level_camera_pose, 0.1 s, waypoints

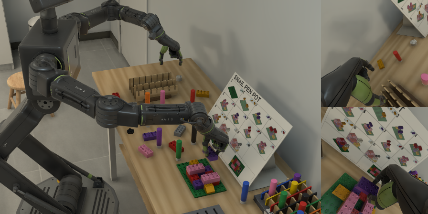R 210 1029 1287, -9 100 -4, 92 9 39, 16, tips 14 25 124, 15 67 125, 6 45 63, -10 43 56, -22 42 51. L 65 960 1882, -1 100 0, -100 -1 5, 50, tips 15 -3 125, 15 -92 125, 7 -44 74, -10 -41 66, -21 -39 60. Base. Camera 1143, 1 54 84, 100 -2 0
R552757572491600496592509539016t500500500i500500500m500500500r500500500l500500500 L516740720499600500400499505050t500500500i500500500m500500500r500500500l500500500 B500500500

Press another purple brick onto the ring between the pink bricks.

R553761568491599496594510534001t502512498i502489497l501500500 L516740721500600501400500505050i500499500l499500500
